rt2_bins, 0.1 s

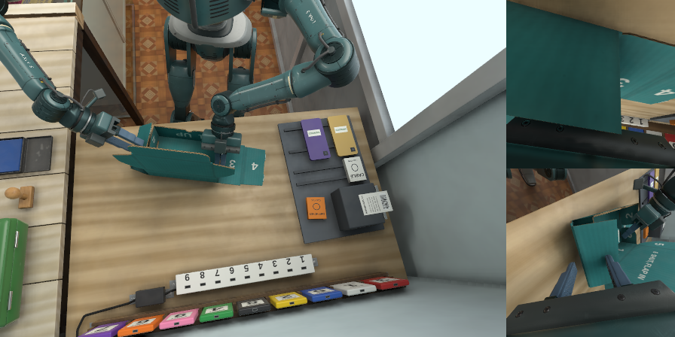R 474 -144 79, 8 70 -71, -3 72 70, 53. L 504 106 25, 68 0 -74, 1 100 0, 2. Base. Camera 761 161 836, -32 6 -95, -9 99 9

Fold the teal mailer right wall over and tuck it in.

0 128 136 130 126 128 124 132 128 128 128 128 128 128 255 128 128 128
